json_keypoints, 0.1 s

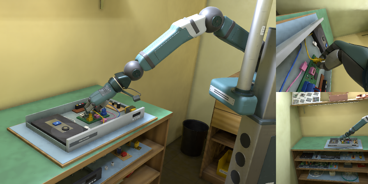R 56 750 47, 37 31 -88, -51 86 9, 5, tips 12 33 124, 16 62 125, 7 45 63. Base. Camera -881 891 490, 89 -31 -33, -29 -95 10
{"arm": {"points": [12.4, 712.5, 151.8, 62.9, 738.8, 45.5, 50.0, 760.6, 47.7], "thumb": [11.8, 33.0, 124.0], "index": [15.7, 61.5, 125.4], "middle": [6.5, 45.3, 63.1]}, "base": [0.0, 0.0, 0.000]}

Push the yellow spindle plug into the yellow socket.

{"arm": {"points": [11.4, 719.4, 155.9, 63.7, 738.3, 48.6, 48.9, 762.7, 49.5], "thumb": [10.9, 31.1, 123.8], "index": [15.2, 63.1, 125.2], "middle": [6.4, 45.3, 63.8]}}
